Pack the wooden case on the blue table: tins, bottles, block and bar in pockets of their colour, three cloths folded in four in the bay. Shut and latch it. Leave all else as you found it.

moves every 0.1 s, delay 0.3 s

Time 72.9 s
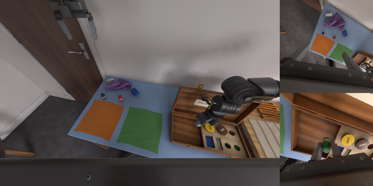C552 R590641302500600500596500529029e643548288 L431549371500600500600500500110e425489308 E500552

R541500477500513499500
R540499477500513499500
R540500477500512499500
R539500477500512500500
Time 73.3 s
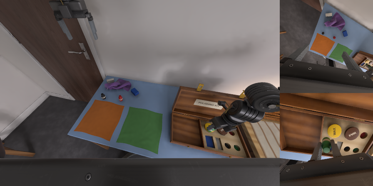C552 R603641295499600500599501515029e652550271 L431549371500600500600500500110e425489308 E500552

R539500477500512500500
R541502476500512500500e501509443
R543504474500511499500e498500447
R543508473500511499500e496493453
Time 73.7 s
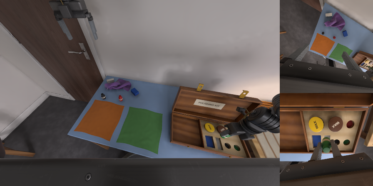C552 R620641285499600500600501496029e657556241 L431549371500600500600500500110e425489308 E500552

R537511477500510499500e496489465
R524516485500508499500e497491483
R511518494
R502519499500502500500
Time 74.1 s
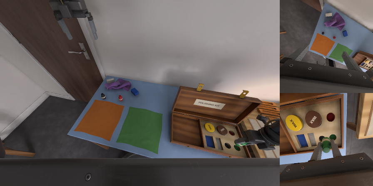C552 R634643277499600500599501484029e656556226 L431549371500600500600500500110e425489308 E500552

R500517501
R499510500
hold
hold
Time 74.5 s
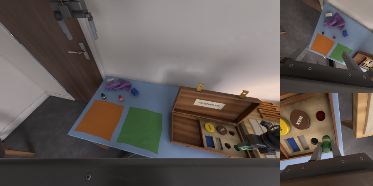C552 R639650274500600500598500478029e656554222 L431549371500600500600500500110e425489308 E500552

hold
R500500500
R500501500
R500503499
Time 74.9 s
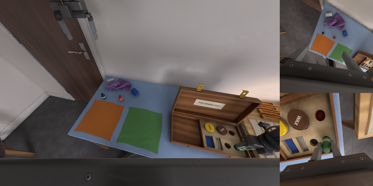C552 R639651274500600500598500478029e656554223 L431549371500600500600500500110e425489308 E500552

R500504499
R500505499
R500505500
R499505500
R500506500
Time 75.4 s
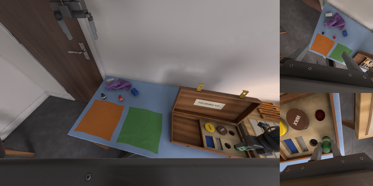C552 R639653274500600500598500478029e656554224 L431549371500600500600500500110e425489308 E500552

R500506500
R500505500
hold
hold
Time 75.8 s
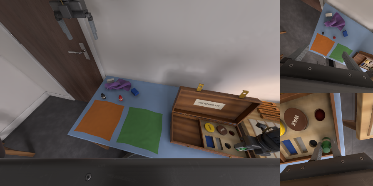C552 R639655274500600500598500478029e656554225 L431549371500600500600500500110e425489308 E500552

hold
R500499499500500500510
R500499499500500500509
hold
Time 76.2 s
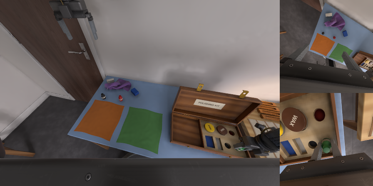C552 R639656274500600500598500478029e656554225 L431549371500600500600500500110e425489308 E500552

hold
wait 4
R500491500
R500481500
R500471500
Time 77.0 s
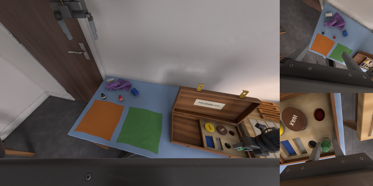C552 R639656274500600500598500478038e656554225 L431549371500600500600500500110e425489308 E500552

R498469501500499500508
R490472507500496499500e501492505 Le500500499
R479478514500492500516e502492519
R466485522499490500500
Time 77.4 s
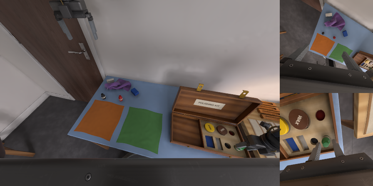C552 R639648274500600500598500478038e656553222 L431549371500600500600500500110e425489308 E500552

R457490528499489500500
R455495528500489500500
R457498526500488500500
R460500523500488500500
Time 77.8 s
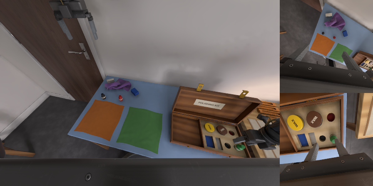C552 R628640281500600500599500489054e657552233 L431549371500600500600500500110e425489308 E500552

R459501523500487500500
R459502522500487501500
R458502522500487501500
R458502522500488500500e482503561
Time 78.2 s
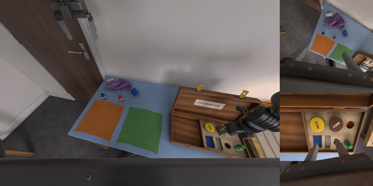C552 R612640291500600500600500505054e656556254 L431549371500600500600500500110e425489308 E500552

R457501521500488500500e477495563
R458500520500487500500e472490562
R457500518500487500500e469488559
R457501516500488500500e465487557
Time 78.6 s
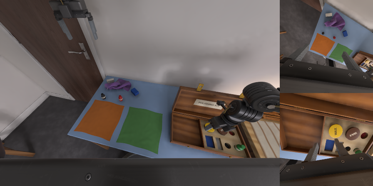C552 R596640299500600500598500522054e649557277 L431548371500600500600500500110e426488308 E500552

R456500514500489500500e460482555
R456500512500490500500e457479552
R455500511500490500500e451477550
R455500511500490501500e450480543
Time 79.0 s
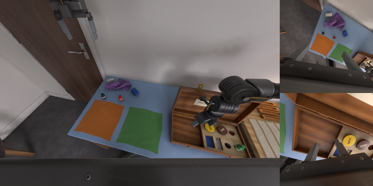C552 R580640305500600500593500537054e636553299 L431549371500600500600500500110e425489308 E500552

R454500510500490501500e450487538
R454499510500491500500
R454499511500491500500
R455499512500492500500
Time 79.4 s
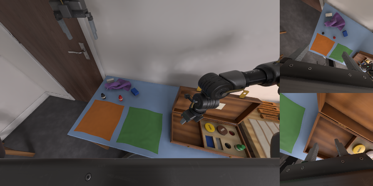C552 R565640309500600500588500548054e622546313 L431549371500600500600500500110e425489308 E500552

R456500514
R458500516
R459500519
R464500519
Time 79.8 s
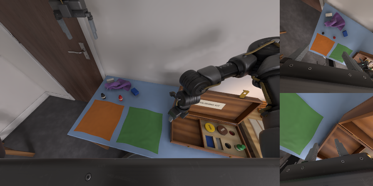C552 R546640314501600500582499558054e598545326 L431548371500600500600500500110e426488308 E500552

R471500517500501501500
R479500513e480497504
R486500509e487496503
R492500505e492498502
